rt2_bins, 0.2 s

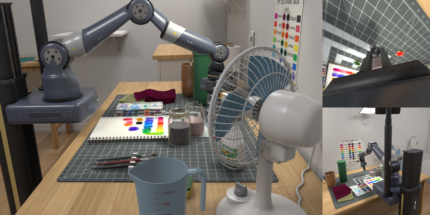R 664 11 80, -9 -13 -99, 76 -65 1, 24. Base. Camera 540 -1226 488, -6 95 -31, 100 6 -4

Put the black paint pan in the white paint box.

0 98 147 128 130 125 151 210 128 128 128
